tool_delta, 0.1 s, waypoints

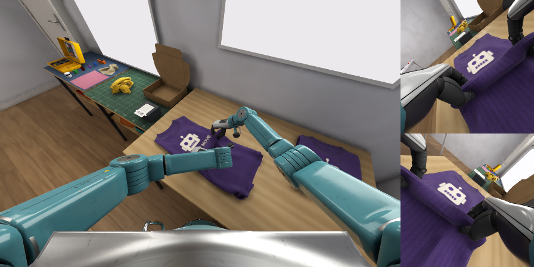R 93 602 448, -6 99 -8, -84 -1 54, 4, tips 17 39 123, 22 58 126, 4 57 125. L 3 601 305, 5 99 10, 84 1 -54, 2, tips 17 -41 123, 22 -58 125, 4 -59 125. Base. Head 0 52. Camera 656, 0 79 62, 100 0 0

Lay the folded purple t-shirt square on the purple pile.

R502500477500500502497t504536480i497473486m501488494 L502500478500500500498t504466481i497525488m500514494 B500500500 E501501
